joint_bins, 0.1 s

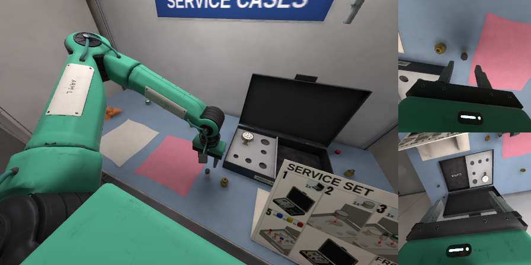R joints 134 19 -101 56 -56 115 -139, 615 -153 555, 0 0 -100, 0 100 0, 110. L joints 116 37 -120 130 -83 67 -94, 425 139 115, 1 0 -100, -1 100 0, 51. Torso joints 623. Base. Head 26 43. Camera 130 36 569, 66 32 -69, 43 -90 0

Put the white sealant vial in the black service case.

128 128 128 128 128 128 128 255 126 128 127 128 126 127 129 118 128 128 128 128 128 128
